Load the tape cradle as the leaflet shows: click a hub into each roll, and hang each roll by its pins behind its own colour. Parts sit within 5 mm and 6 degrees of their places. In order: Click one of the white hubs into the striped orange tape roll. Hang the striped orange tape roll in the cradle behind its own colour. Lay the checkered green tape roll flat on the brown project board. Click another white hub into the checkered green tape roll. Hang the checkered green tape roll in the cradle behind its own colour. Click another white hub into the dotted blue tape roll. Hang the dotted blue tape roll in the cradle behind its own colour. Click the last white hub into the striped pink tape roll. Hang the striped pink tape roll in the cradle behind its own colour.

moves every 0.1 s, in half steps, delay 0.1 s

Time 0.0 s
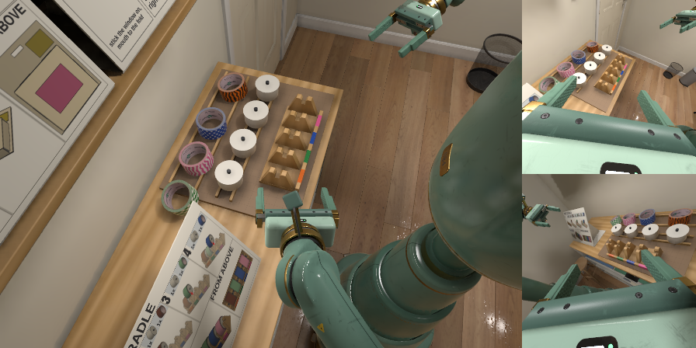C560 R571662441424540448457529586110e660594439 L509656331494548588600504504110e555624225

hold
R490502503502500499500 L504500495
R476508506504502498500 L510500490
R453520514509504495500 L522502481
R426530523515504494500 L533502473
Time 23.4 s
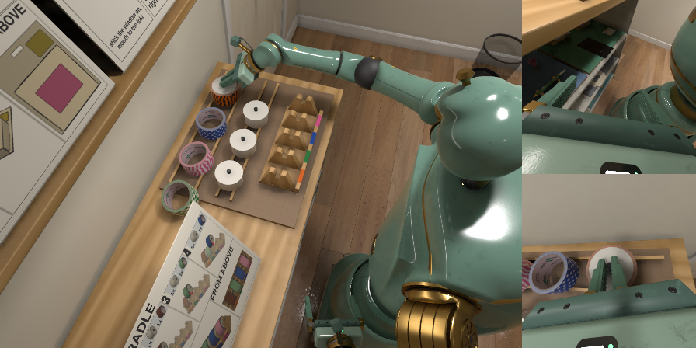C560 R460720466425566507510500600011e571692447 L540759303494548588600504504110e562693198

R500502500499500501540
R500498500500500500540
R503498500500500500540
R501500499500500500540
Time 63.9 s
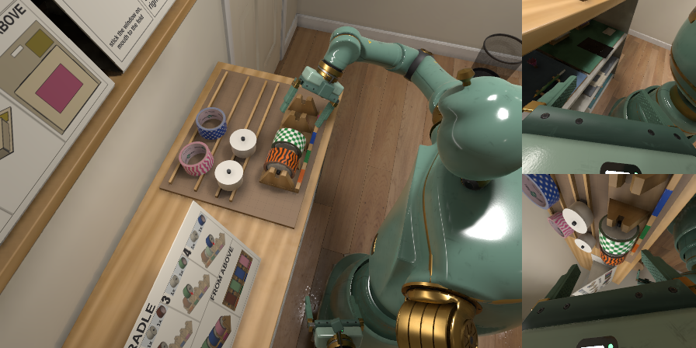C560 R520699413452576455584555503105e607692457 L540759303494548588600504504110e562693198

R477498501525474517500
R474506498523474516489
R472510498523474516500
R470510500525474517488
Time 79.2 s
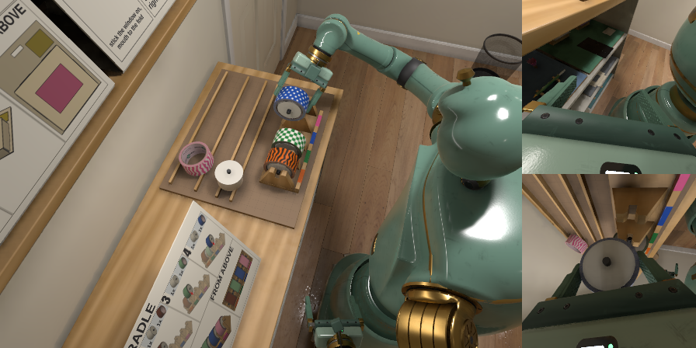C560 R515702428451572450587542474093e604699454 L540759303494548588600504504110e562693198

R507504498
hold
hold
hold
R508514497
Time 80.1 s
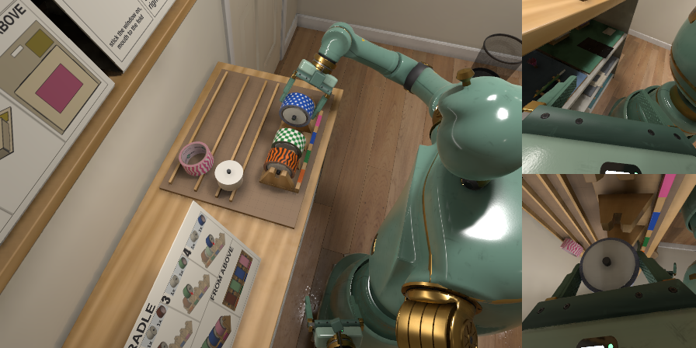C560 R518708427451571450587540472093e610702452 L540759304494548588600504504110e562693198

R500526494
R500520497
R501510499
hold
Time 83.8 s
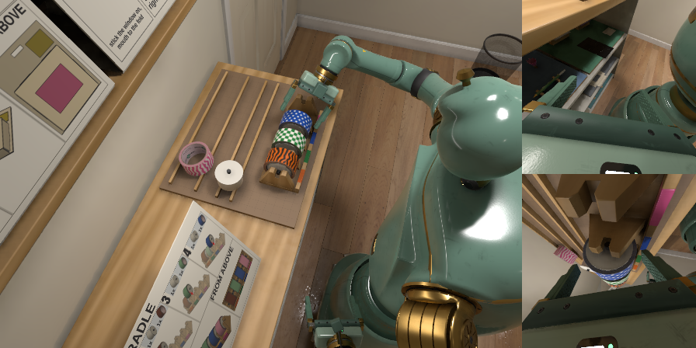C560 R521716428451572451587545479110e615705449 L540759304494548588600504504110e562693198

R509420505522474517500
R494434500522474517500
R483448495522472517500
R466464490523472519500
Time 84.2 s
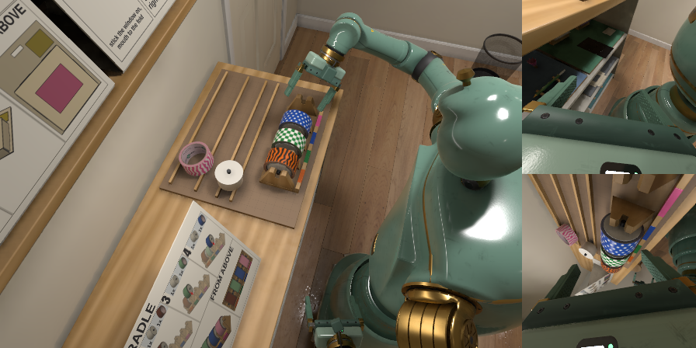C560 R522701428452574454582557505110e614694455 L540759303494548588600504504110e562693198

R453478484523472519500
R440490477522474517500
R431500475522474517500
R427504474523474519500
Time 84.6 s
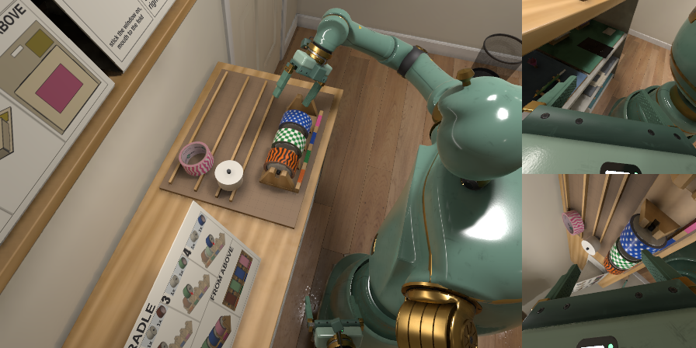C560 R511697425452576457571563531110e603691457 L540759303494548588600504504110e562693198

R424506474523474519500
R424506474523474519500
R425504472523474519500
R427504474523474519500
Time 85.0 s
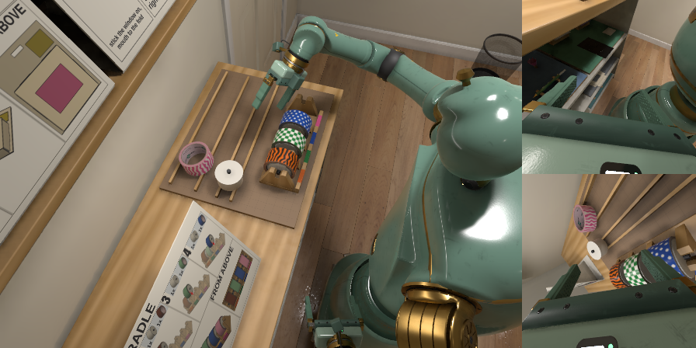C560 R495698420450577461554563556110e587691454 L540759303494548588600504504110e562693198

R427506474523474519500e435500470
R425506472523474519500
R425506472523474519500
R425506472523474519500
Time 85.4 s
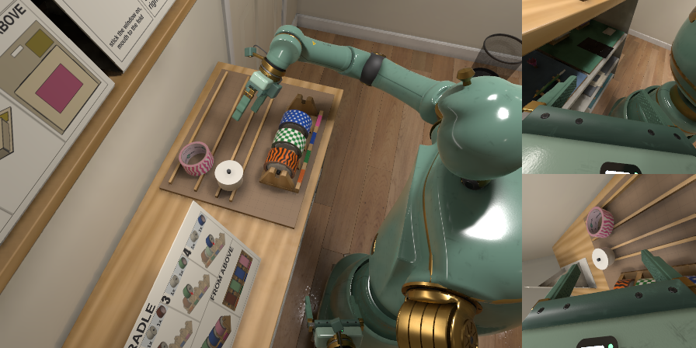C560 R479699414448578465534557575110e573690449 L540759303494548588600504504110e562693198

R425506472522474520500
R425506472522474520500
R425506472523474519500
R427506474523474519500
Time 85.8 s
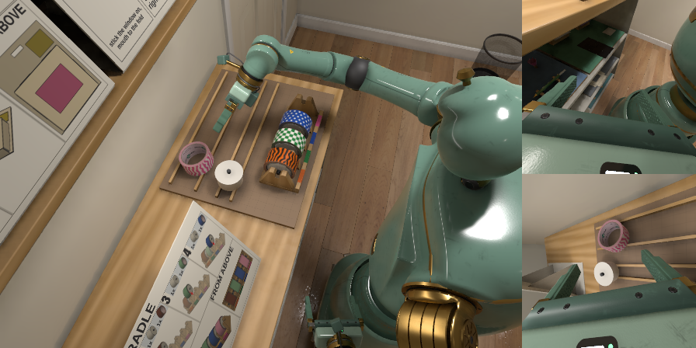C560 R463700409445577467510545589110e561687442 L540759303494548588600504504110e562693198

R427510474523474519500
R432518476523474519500
R440526477523474519500
R452540481521474519500
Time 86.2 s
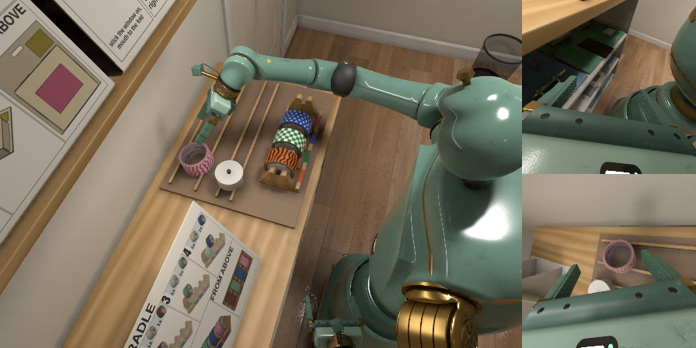C560 R448702404442575470487528595110e550683432 L540759303494548588600504504110e562693198

R464550486519476518500
R480550492515482513500
R493540496509490508500
R499522499504496504500
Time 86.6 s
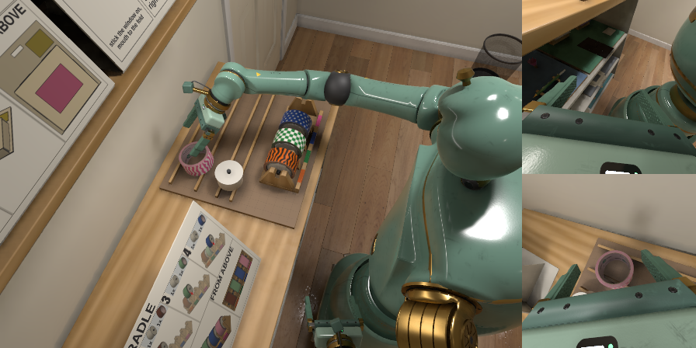C560 R442711402439573470469513594110e546685426 L540759303494548588600504504110e562693198

R500508497
hold
hold
hold
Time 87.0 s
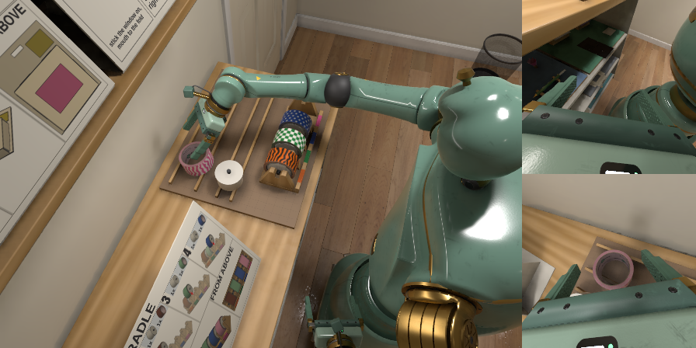C560 R441713402439573470468512594110e546687426 L540759303494548588600504504110e562693198

R499508499
R497520494
R495536490500498503500
R495546490
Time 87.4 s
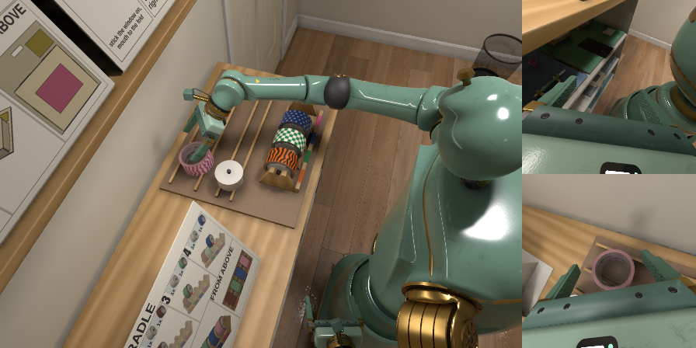C560 R441716401439573470468512594110e546688425 L540759303494548588600504504110e562693198

R501550493
R505544494
R508534497
R504522498
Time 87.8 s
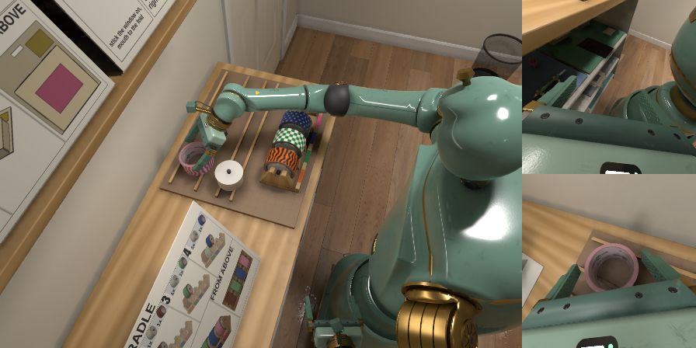C560 R441726399438572470467511594110e547693423 L540759303494548588600504504110e562693198

R503514500
hold
hold
R501498501500500500460
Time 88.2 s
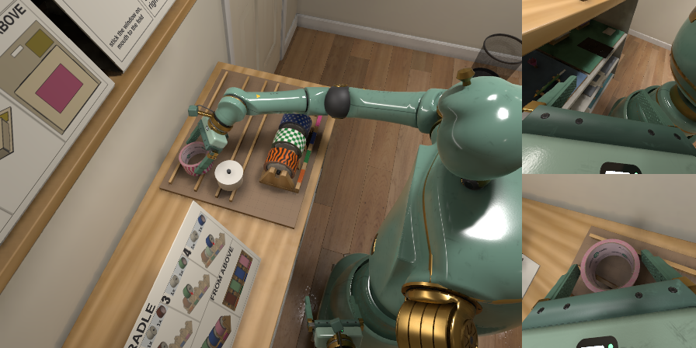C560 R441729399438572470467511594110e547694422 L540759303494548588600504504110e562693198

R500498500500500500460
R501498499500500500460
R501498499500500500490
R501498501500500500490
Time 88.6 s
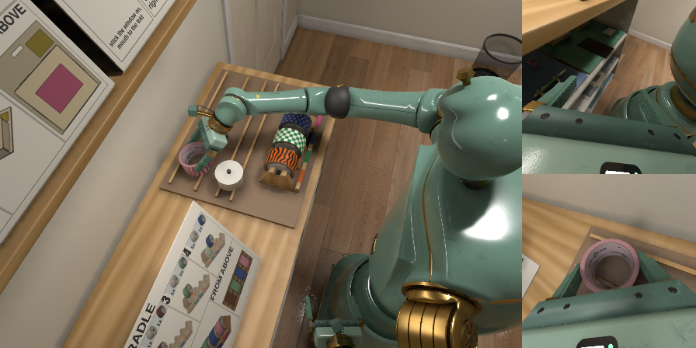C560 R441729399438572470467511594093e547694422 L540759303494548588600504504110e562693198

R500498500500500500490
hold
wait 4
R500490500502500507500e506512503
R499482501505500513500
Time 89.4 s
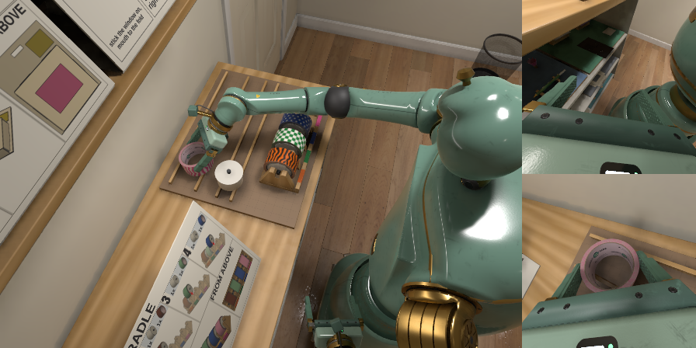C560 R441729399438573470467511594093e547694422 L540759303494548588600504504110e562693198

R493478505507500520500
R489480503507500525500
R490496502505500521500
R496514502
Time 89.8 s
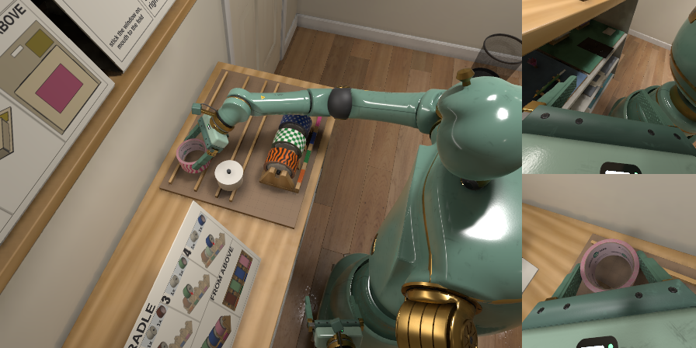C560 R440725400429565473466503594093e550698424 L540759303494548588600504504110e562693198

R499512501500500503500
R501506499
R501500499
R501500499500500500500
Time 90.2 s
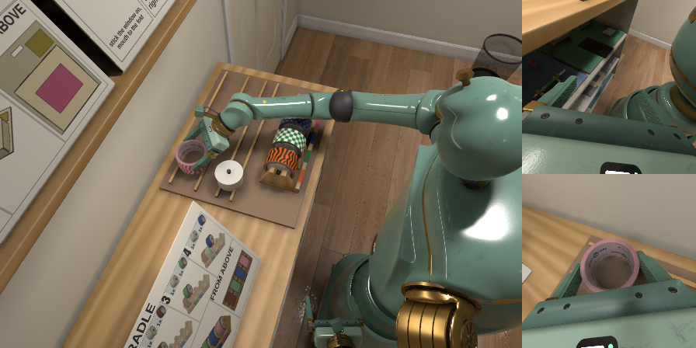C560 R439727400426562473466500594093e551700423 L540759303494548588600504504110e562693198

hold
R500500500500500500517
hold
hold
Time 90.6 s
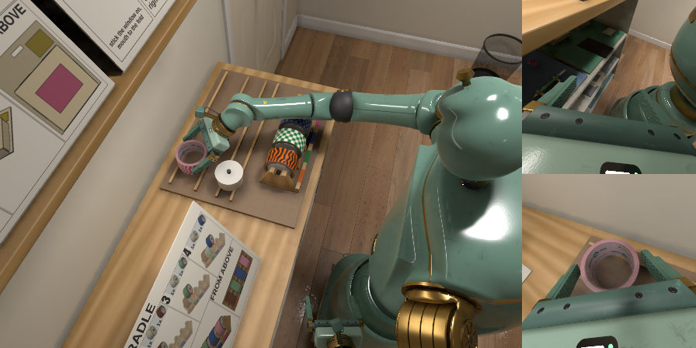C560 R439727400426562473466500594110e551700423 L540759303494548588600504504110e562693198

hold
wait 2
R501486501
R503472500
R513454495500498500500
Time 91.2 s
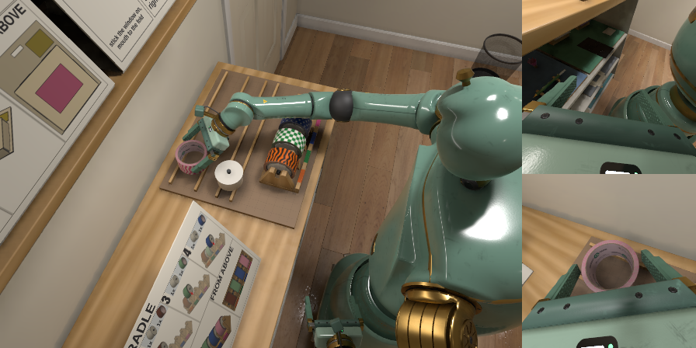C560 R439725400426562473466500594110e551700424 L540759303494548588600504504110e562693198

R525444488501496499500
R551450479501494499500
R578464468501490496500
R590476463501490496500
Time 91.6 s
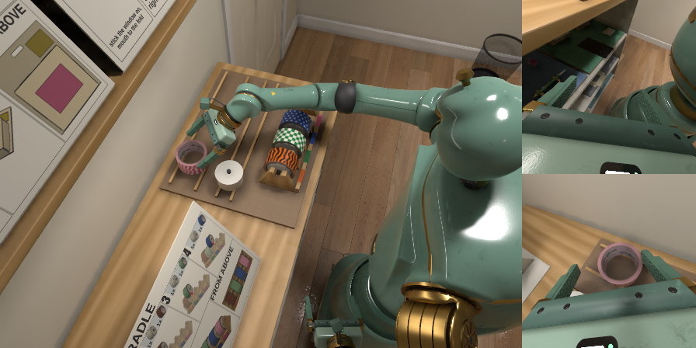C560 R447716396427563472463500593110e554697429 L540759303494548588600504504110e562693198

R590478461501490496500
R586480462501490496500e540508531
R579482467500490497460
R558488475500492497460
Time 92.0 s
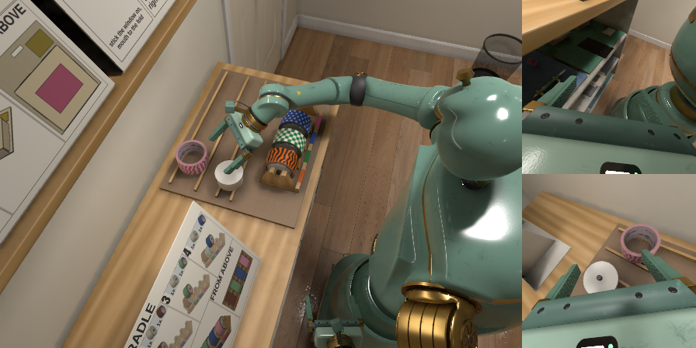C560 R465711388431565468457500590109e563699438 L540759303494548588600504504110e562693198

R536492484500494497460
R517496491501496499470
R507498495
hold
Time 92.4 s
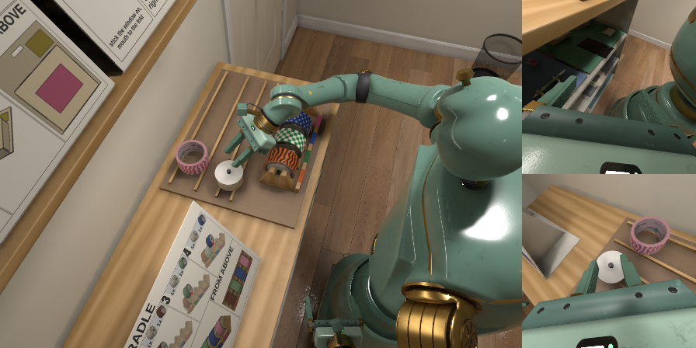C560 R472710385433565466454499589040e567699440 L540759303494548588600504504110e562693198

hold
hold
R494512495
R487528491499500499494
R482544487
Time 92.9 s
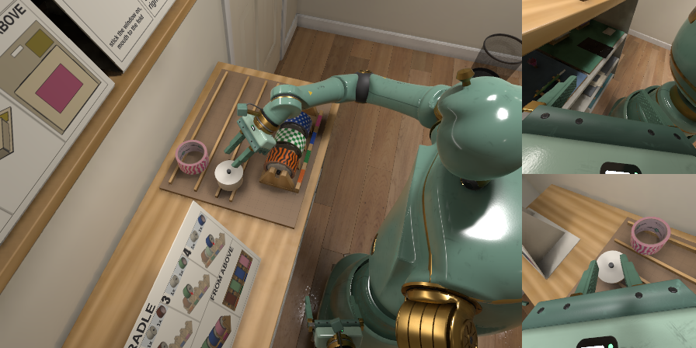C560 R472710385433565466454500589040e566699440 L540759303494548588600504504110e562693198

R484552488
R491544492
R500530497
R501514499
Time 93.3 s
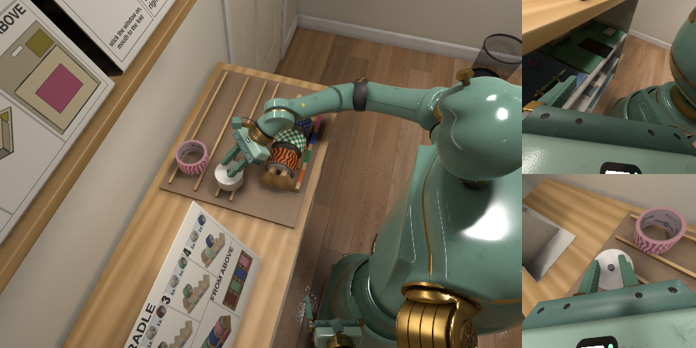C560 R468720383433566465454500589034e566703436 L540759303494548588600504504110e562693198

hold
R500502500
R500502500500500500466
hold
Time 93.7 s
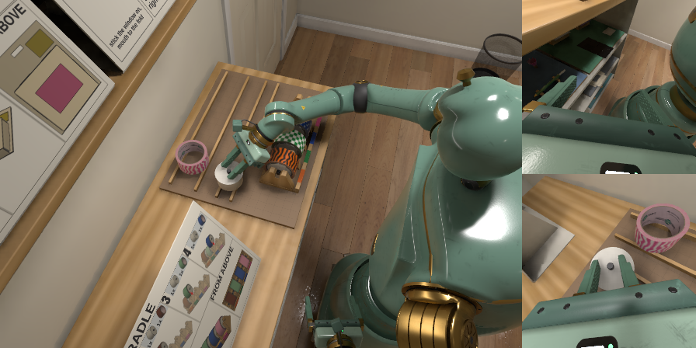C560 R468722382433565465454500589034e566704436 L540759303494548588600504504110e562693198

hold
hold
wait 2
R501488501
R500468500
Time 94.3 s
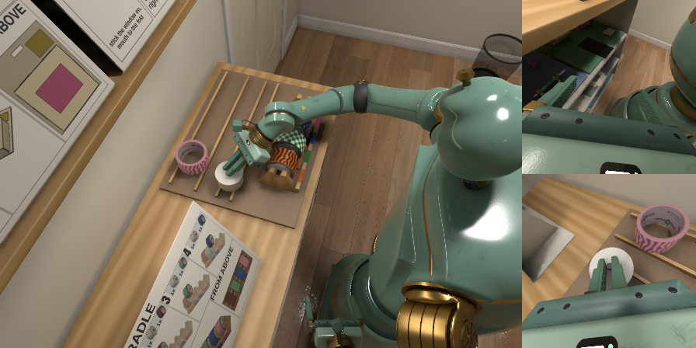C560 R468722382433565465454500589011e566705436 L540759303494548588600504504110e562693198

R499436501
R499416507
R489428539500508500500
R476454573500516500500
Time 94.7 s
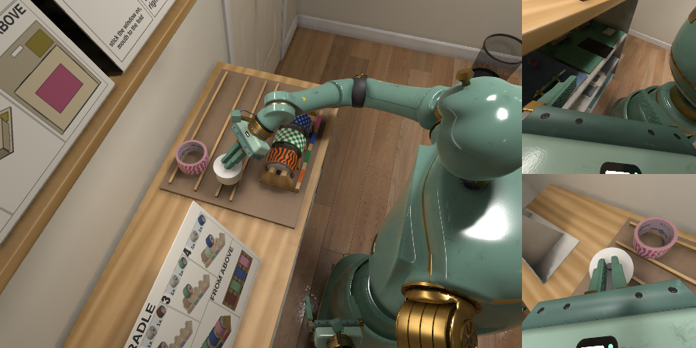C560 R468710383433565465454500589011e564699438 L540759303494548588600504504110e562693198

R470476592500518500500
R470488592500516500500
R478494569500512500500
R486496544500508500500
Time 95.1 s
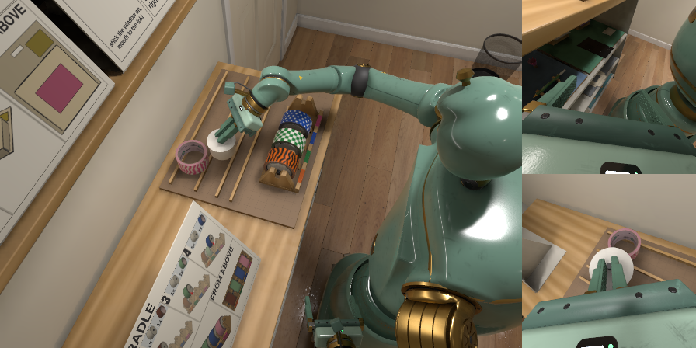C560 R463704400430566473465501594011e564693442 L540759304494548588600504504110e562693198

R494498522
R499498507
hold
hold
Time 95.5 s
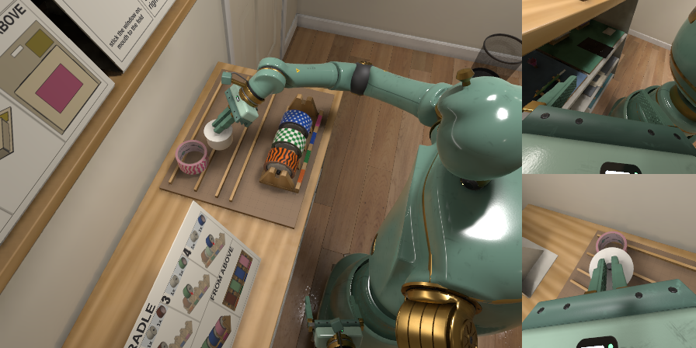C560 R461703407429566475468501595011e564692442 L540759303494548588600504504110e562693198

R500500500
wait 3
R480498492
R457498485
R435498479
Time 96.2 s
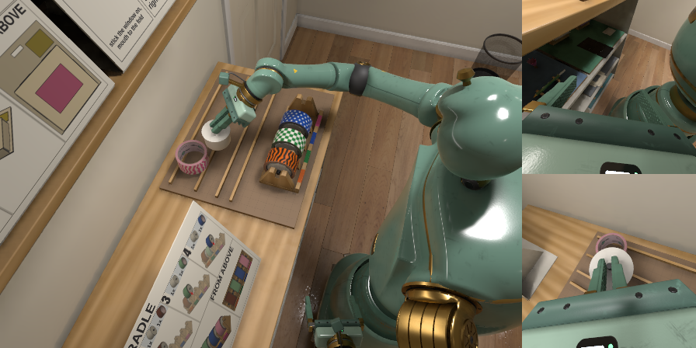C560 R458703406429566475468501595011e563692441 L540759304494548588600504504110e562693198

R427500476
R427504476
R434510477
R458520486
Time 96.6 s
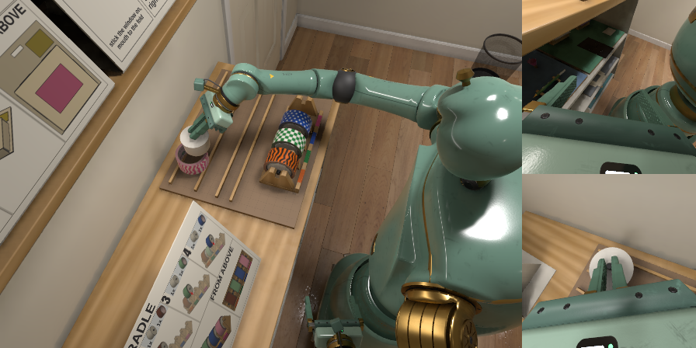C560 R443704401429566475468501595011e551689431 L540759303494548588600504504110e562693198

R484528494
R497532500
R501532501
R501540499
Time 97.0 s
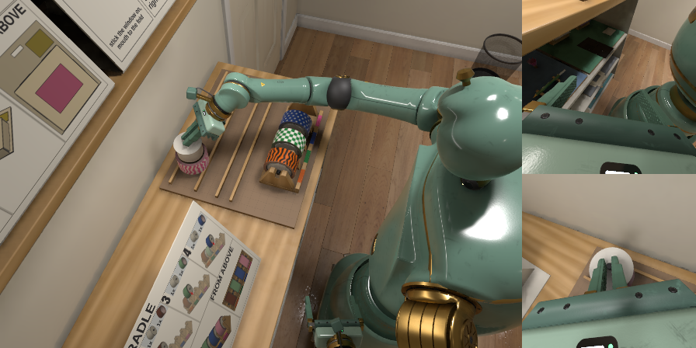C560 R439710400429566476468501595011e547690426 L540759304494548588600504504110e562693198

R501548499
R500544500
R501534501
R503526500
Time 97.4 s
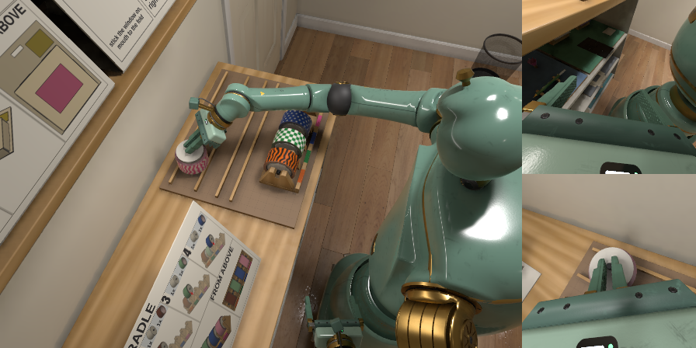C560 R439720400429566475468501595011e549694425 L540759303494548588600504504110e562693198

R501520499
R501514499
hold
R501508501
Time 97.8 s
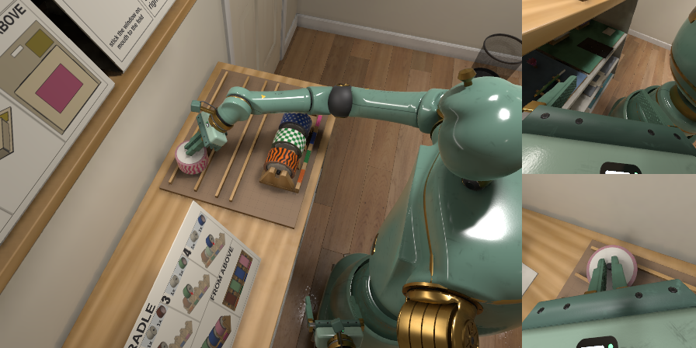C560 R439721400428565476468500595011e549696424 L540759303494548588600505504110e562693198

R501500501
R500492500e497500497
R500486500e497498497
R501486499
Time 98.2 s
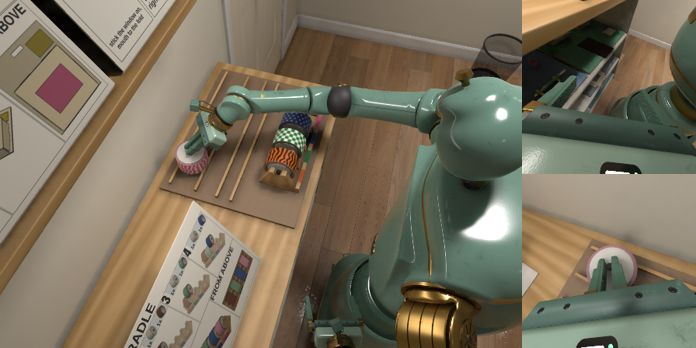C560 R439721400429566475468501595011e549696424 L540760304494548588600504504110e562693198

R503490500
hold
hold
R500498500
hold
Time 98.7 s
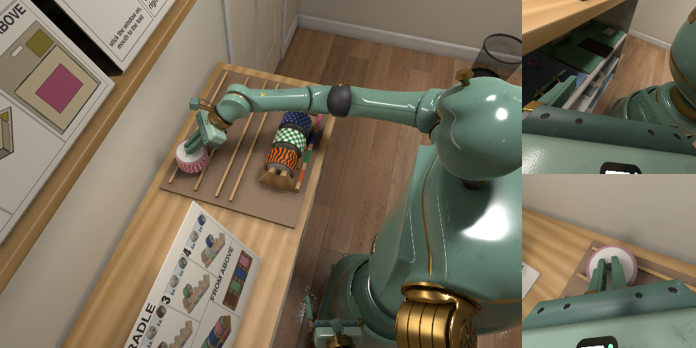C560 R439720400429566476468501595011e549695424 L540759303494548588600504504110e562693198

hold
R500504500
R501508499
R503508500
R501502501500500500540
